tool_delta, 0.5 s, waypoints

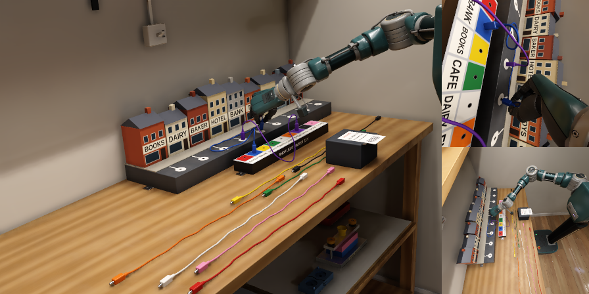R 93 462 1603, -11 71 69, -98 2 -18, 2, tips 14 32 124, 16 54 126, 6 43 70, -10 41 62, -22 40 56. Base. Camera 550, -3 32 95, 100 8 0

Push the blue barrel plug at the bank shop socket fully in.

R502496503500500500498t502517494i504480492m500500498r500501498l501500499 B500501500
